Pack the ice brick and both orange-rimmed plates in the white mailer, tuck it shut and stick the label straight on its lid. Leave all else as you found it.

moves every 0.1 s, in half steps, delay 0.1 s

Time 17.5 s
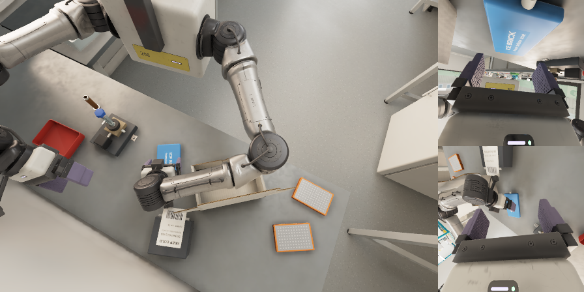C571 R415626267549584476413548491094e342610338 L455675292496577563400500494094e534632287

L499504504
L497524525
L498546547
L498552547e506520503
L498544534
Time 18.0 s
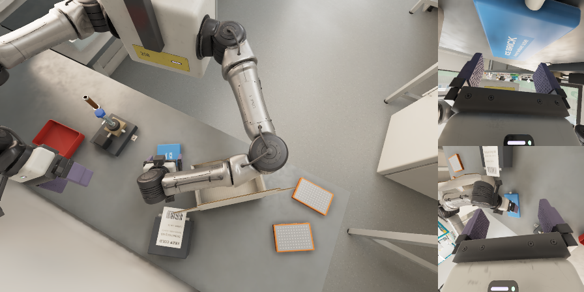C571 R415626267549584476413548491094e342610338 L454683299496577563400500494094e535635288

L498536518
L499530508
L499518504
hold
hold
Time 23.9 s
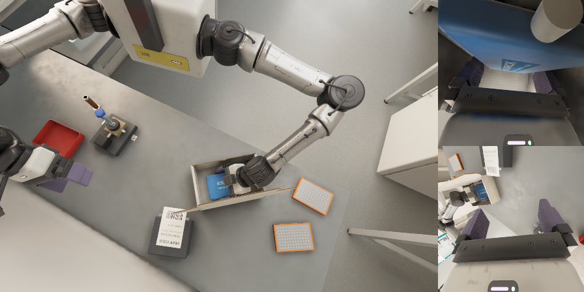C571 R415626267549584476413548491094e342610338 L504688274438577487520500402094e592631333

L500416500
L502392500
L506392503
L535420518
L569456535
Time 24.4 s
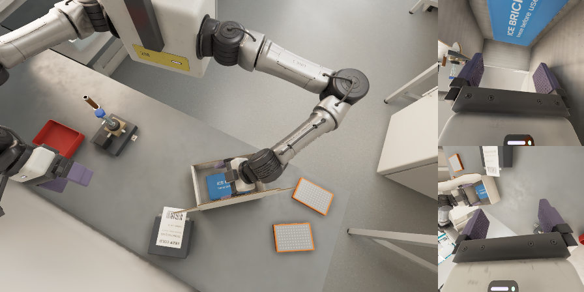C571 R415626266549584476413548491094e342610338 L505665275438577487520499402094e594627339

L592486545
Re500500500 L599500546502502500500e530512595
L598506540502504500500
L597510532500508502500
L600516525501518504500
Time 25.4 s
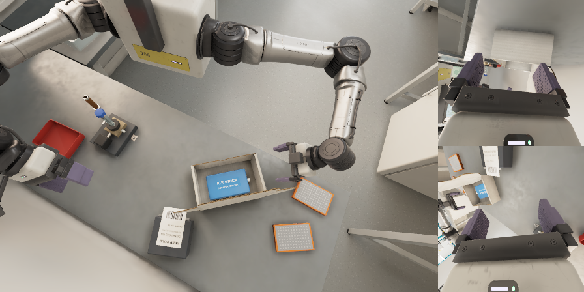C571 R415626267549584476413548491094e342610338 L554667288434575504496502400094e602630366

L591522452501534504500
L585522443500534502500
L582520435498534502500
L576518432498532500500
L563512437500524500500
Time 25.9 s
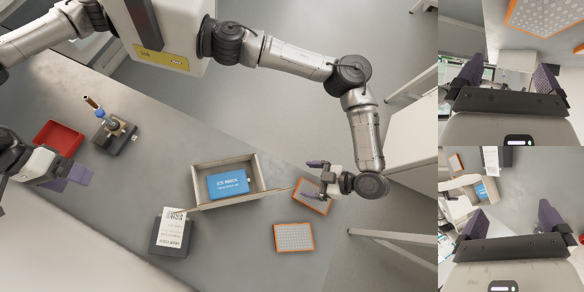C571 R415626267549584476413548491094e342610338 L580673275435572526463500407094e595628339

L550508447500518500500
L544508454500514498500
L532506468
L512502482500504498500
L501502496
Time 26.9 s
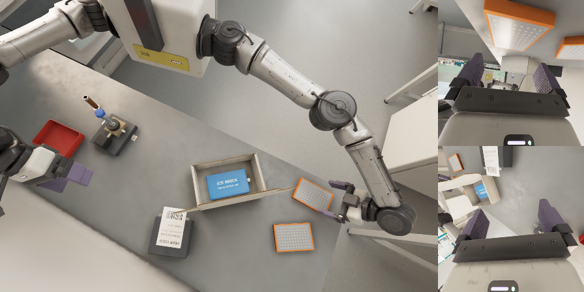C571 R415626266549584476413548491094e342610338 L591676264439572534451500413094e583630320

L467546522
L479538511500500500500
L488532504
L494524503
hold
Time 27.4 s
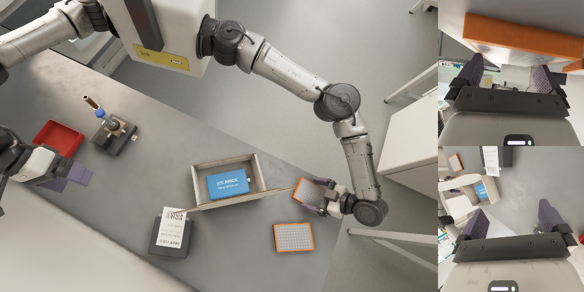C571 R415626266549584476413548491094e342610338 L584687268439572534451500413094e588632327

hold
hold
hold
L500500498
L500500500500500500497
L500500500
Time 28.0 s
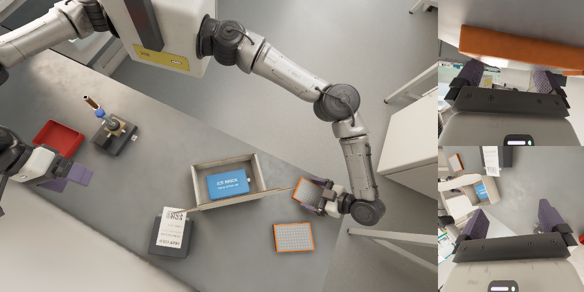C571 R415626267549584476413548491094e342610338 L583689268439572534451500413094e588632327

hold
L500500500500500500497
hold
L500500500500500500497
hold
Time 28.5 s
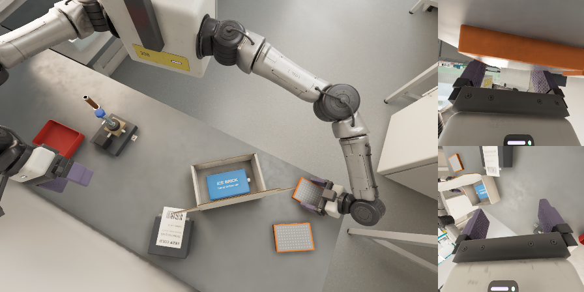C571 R415626267549584476413548491094e342610338 L583689268439572534451500413088e588632327

L500500500500500500497
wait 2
L500492500500500500497
L500466500
L497440506500498500500
L480430531500492500500
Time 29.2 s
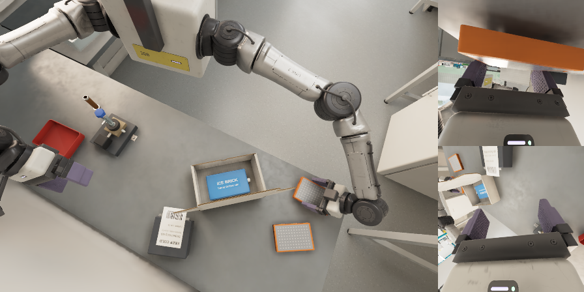C571 R415626266549584476413548491094e342610338 L583682269439572534451500413085e590631330

L461434559502482502500
L441446574502474502500
L425456572500470502500e539506614
Re500504500 L411460558500470502500e527514599
L403464545502470502500
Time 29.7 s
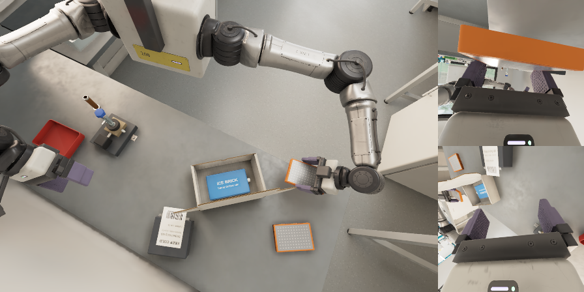C571 R415626267549584476413548491094e342610338 L567668285433572520472500404085e601630357

L395466530500468502500
L391474516502468502500
L387478502502468502500
L388484488500468500500
L388488474500468500500
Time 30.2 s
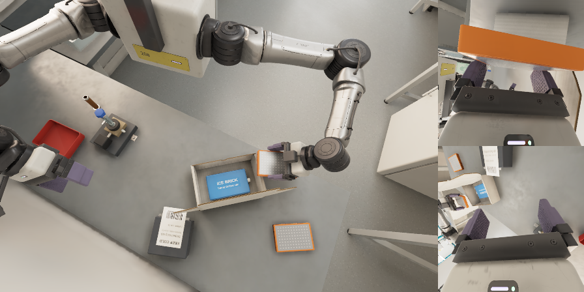C571 R415626267549584476413548491094e342610338 L542662289430571502497500400085e602630364

L389496466500470500500
L390502460500474500500
L393510455500480500500
L395516449
L405518452500496500500
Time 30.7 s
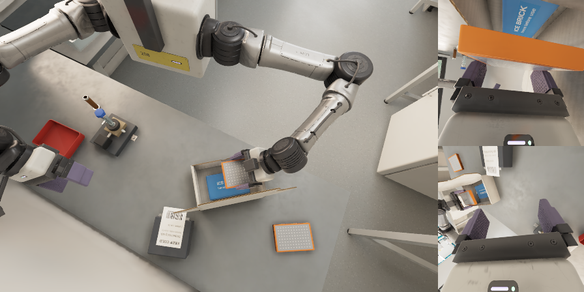C571 R415626267549584476413548491094e342610338 L511663278432572487519500402085e597628345

L442512471
L479506491
hold
hold
hold
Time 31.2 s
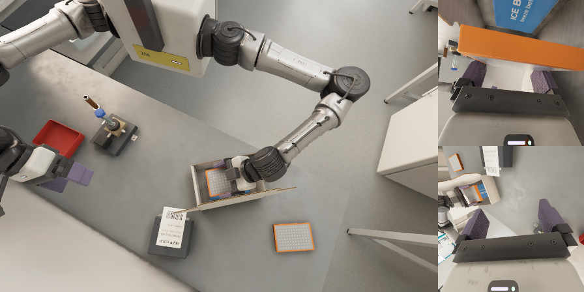C571 R415626267549584476413548491094e342610338 L504664274432572486520500402085e594628337

hold
L500500498
hold
hold
L500500498
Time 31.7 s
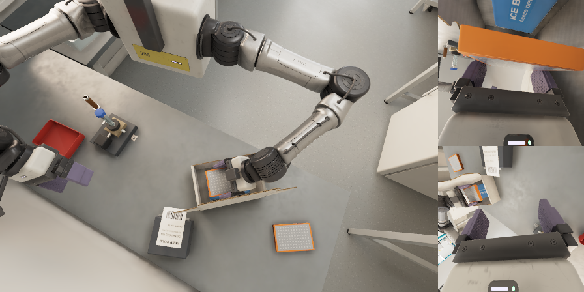C571 R415626267549584476413548491094e342610338 L503664274432572486520500402085e594628337

hold
hold
L500520500
L502550500
L502572500
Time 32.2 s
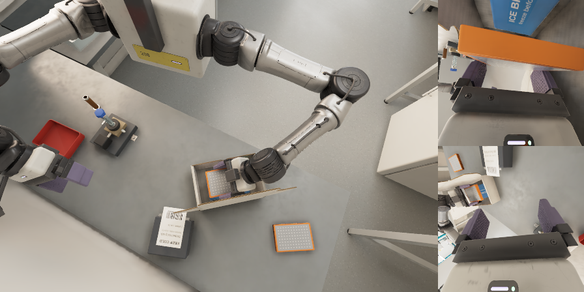C571 R415626267549584476413548491094e342610338 L503669274432572486520500402085e593628336

L500578500
L500564500
L500544500
L500522500
L500508500
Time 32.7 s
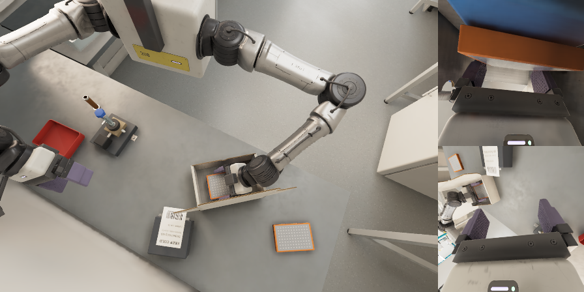C571 R415626267549584476413548491094e342610338 L503683274432572486520500402085e592631335

hold
hold
L502502502500498500509
hold
hold
hold
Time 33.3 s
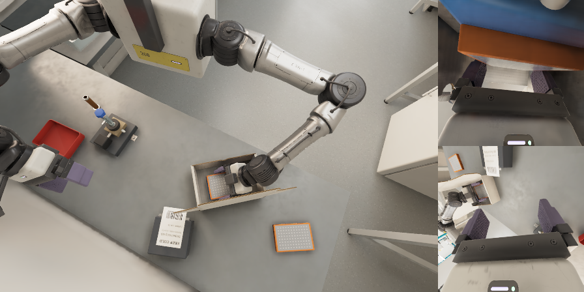C571 R415626266549584476413548491094e342610338 L504683274432572485521499402089e593631335

hold
hold
L498490498
L498452498
L502412502
L518396512500502500500
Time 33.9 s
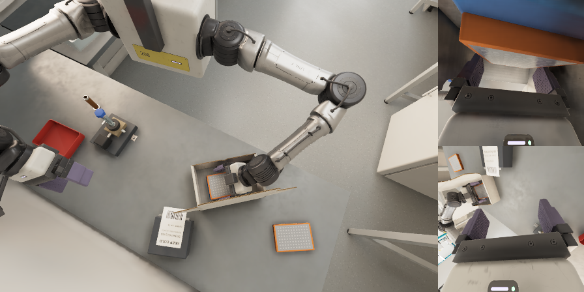C571 R415626267549584476413548491094e342610338 L503677274432572485521500402094e593629337

L536402526
L560428541
Re500498500 L581456552e532506593
L597482552500504502500
L605498547500506502500
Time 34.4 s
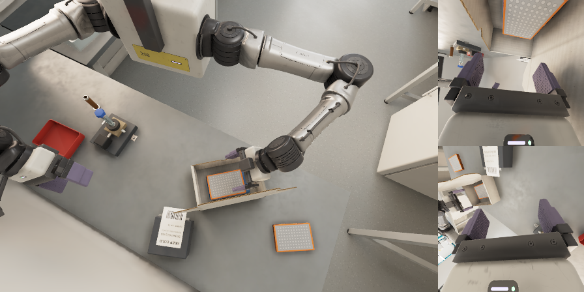C571 R415626267549584476413548491094e342610338 L518658283432572486520500402094e601629356

L610512536500506500500
L612518524500506500500
L612522510500506500500e504510550
L612524496500508500500e501512526
L610526478500508500500e500506498
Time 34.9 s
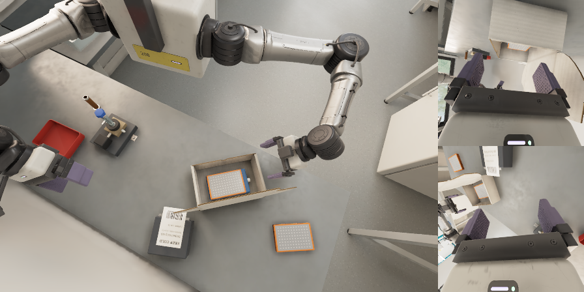C571 R415626267549584476413548491094e342610338 L547661290431571489515500401094e603632373

L606524460500506500500e498498470
L595524439500506500500e495494442
L585520422500506500500e489490417
L567518407500506500500e481488398
L551518397500506500500
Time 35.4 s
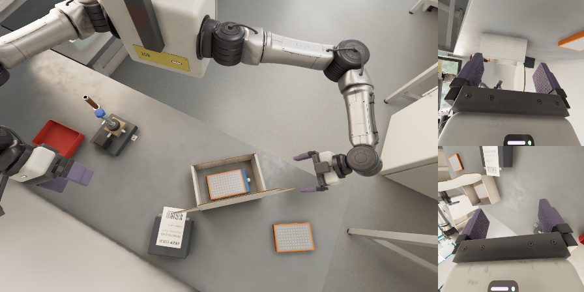C571 R415626267549584476413548491094e342610338 L572666276429570494508500400094e601630357

L532516389
L515518383500502498500
L497520381
L481522383
L468522395
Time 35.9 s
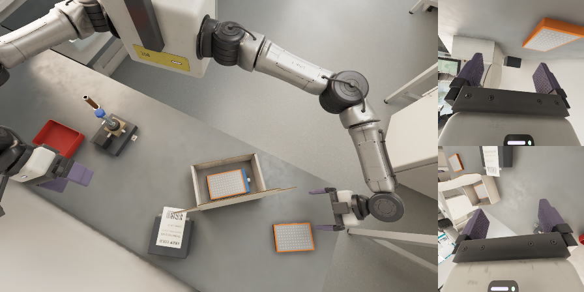C571 R415626267549584476413548491094e342610338 L578670250428570496505500400094e590628330

L460524408
L465522436
L480514468
hold
hold
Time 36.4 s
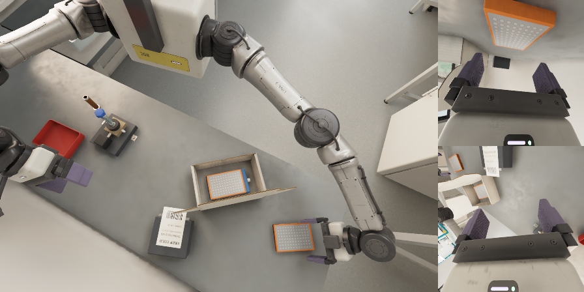C571 R415626266549584476413548491094e342610338 L571675231429570496505500400094e570632306

hold
hold
L473526497
L453548498e521520523
L454552500
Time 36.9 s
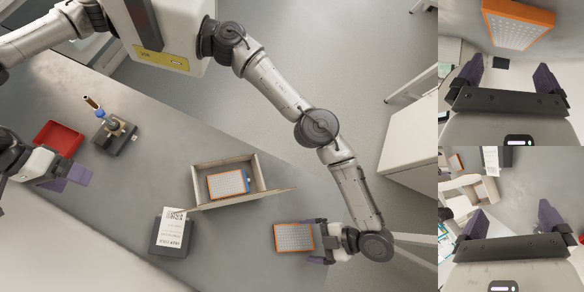C571 R415626266549584476413548491094e342610338 L569677230429570496506500400094e571633307

L466544500
L480536499
L492530497
L498518498
L498508500
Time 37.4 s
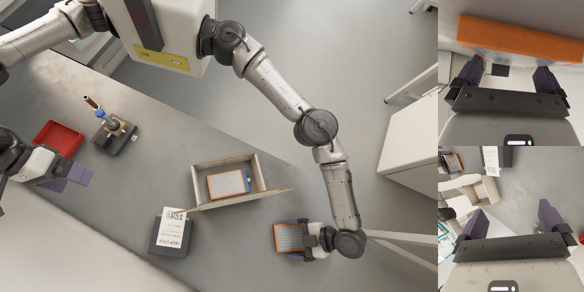C571 R415626266549584476413548491094e342610338 L561688230429570496506500400094e572638309

hold
hold
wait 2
L500500502
hold
L502500502
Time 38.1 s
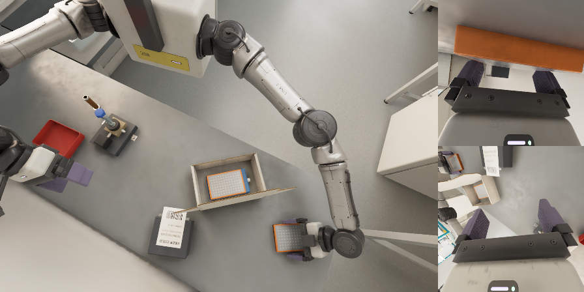C571 R415626267549584476413548491094e342610338 L561689231429570496506500400094e572638309

hold
hold
hold
L500500500500500500497
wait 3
L500500500500500500497
L500500500500500500497
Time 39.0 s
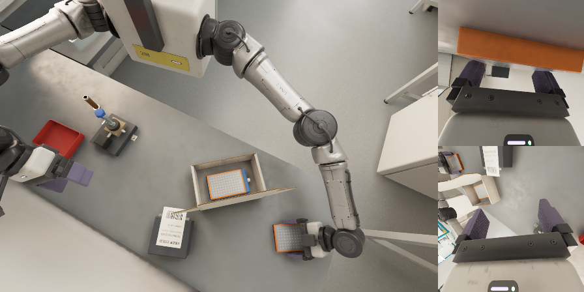C571 R415626267549584476413548491094e342610338 L561689231429570496506500400089e572638309

L500500500500500500497
L500500500500500500497
L500500500500500500497
L500500500500500500497
hold
L500500500500500500497
L500482500
L500454500
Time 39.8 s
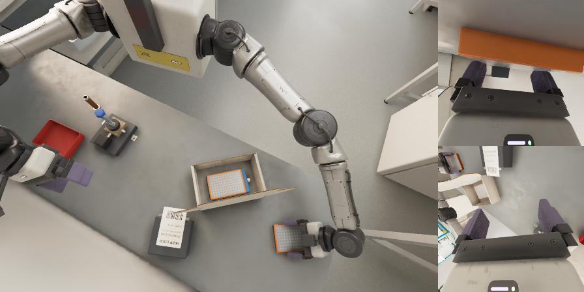C571 R415626267549584476413548491094e342610338 L561689231429570496506500400085e573638309

L509444523498498502500
L520462564495496509500
L529484601495496511500
L527496615495496511500
L519494615495494511500
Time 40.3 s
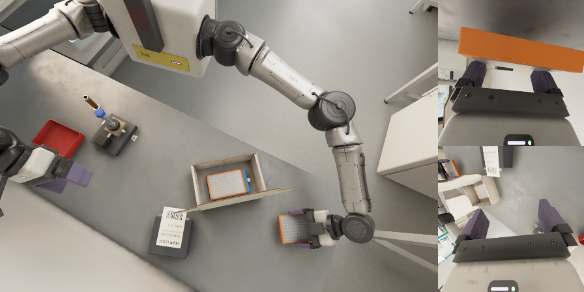C571 R415626267549584476413548491094e342610338 L565679245426567492508498400085e590632331

L511490614495494511500
L500482613497496508500
Re500502500 L490474612499496506500e535478618
L473464604500496502500
L451456591502496500500
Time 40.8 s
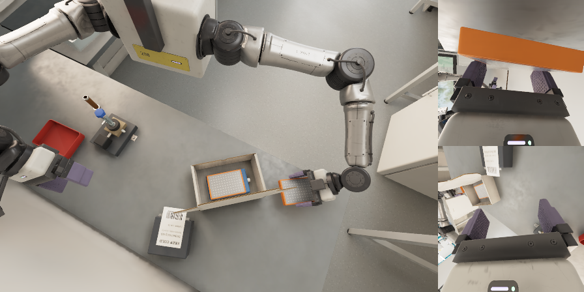C571 R415626267549584476413548491094e342610338 L566675274422561486513495401085e602626362

L431452571504496498500
L415450547505496495500
L402452523505496493500
L394462504505496491500
L392472488507496491500
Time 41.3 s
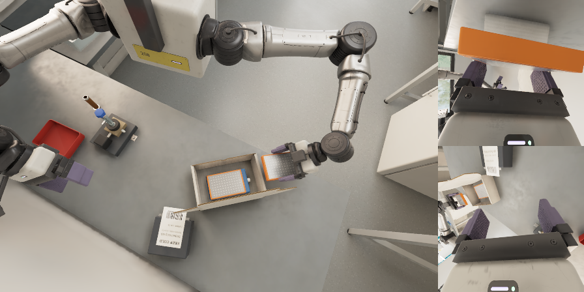C571 R415626267549584476413548491094e342610338 L545663288426566485517497402085e603621371

L390484476507496491500
L391494466503496494500
L392504462502498498500
L396516457
L397526455500500500500
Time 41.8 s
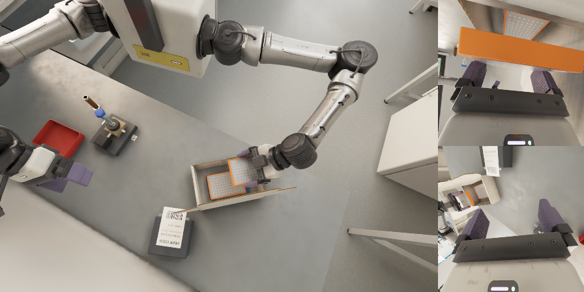C571 R415626267549584476413548491094e342610338 L519660281430570486520500402085e600624353

L421522464
L461512483
L493502495
L504500501
hold
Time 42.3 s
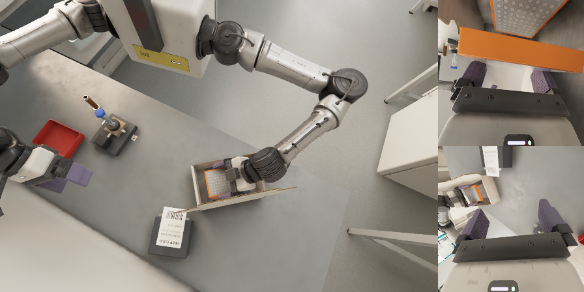C571 R415626267549584476413548491094e342610338 L503664274430570486520500402085e594630337

hold
L500524500
L504550499
L504560501
L502556500
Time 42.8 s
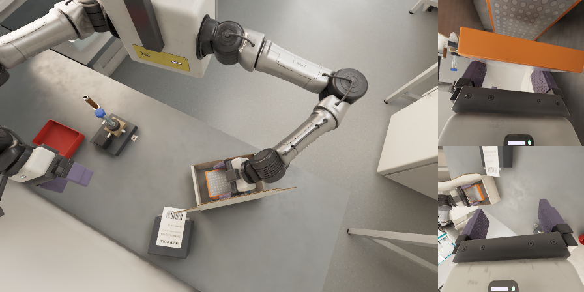C571 R415626267549584476413548491094e342610338 L504671274430570486520500402085e594631337

L500546500
L500532500
L500516500
hold
hold
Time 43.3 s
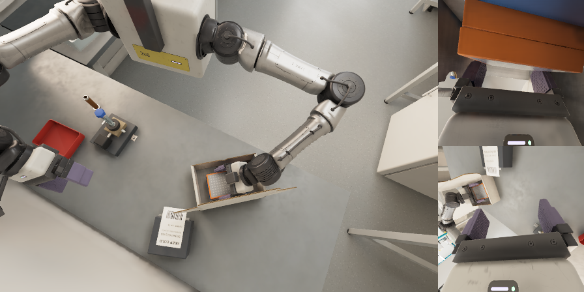C571 R415626267549584476413548491094e342610338 L504679274430570486520500402085e593633337

L500500500502500500509
hold
hold
hold
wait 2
L500494500
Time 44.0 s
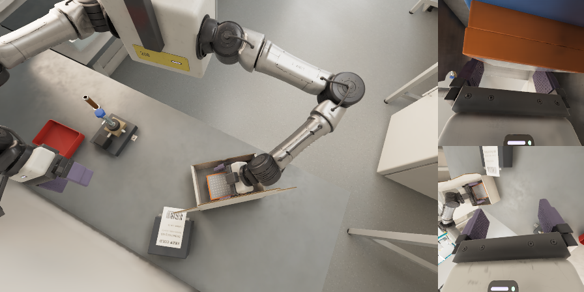C571 R415626267549584476413548491094e342610338 L504679274430570486520500402094e593633337

L500458500
L501418504
L513406525
L527416549
L535424564500500500500
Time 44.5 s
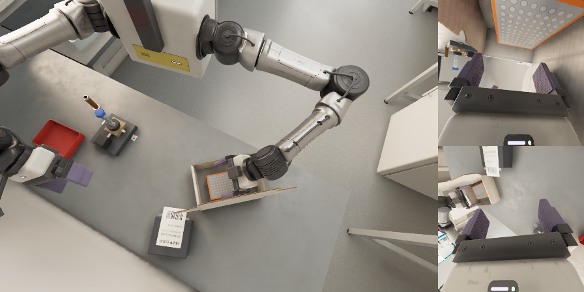C571 R415626266549584476413548491094e342610338 L506662279430570486520500402094e596628343

L534430562e525476569
L523456539e516490546
L508484513
hold
hold
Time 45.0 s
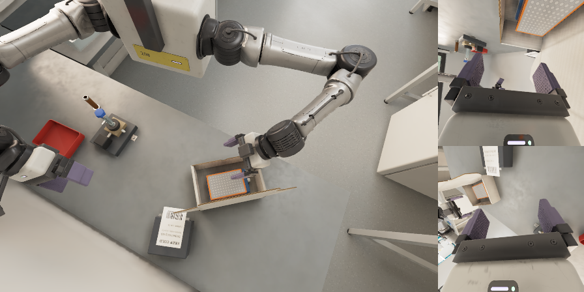C571 R415626266549584476413548491094e342610338 L511652287430570486520500402094e600624353

hold
hold
B499500504
B495501514
B490502529
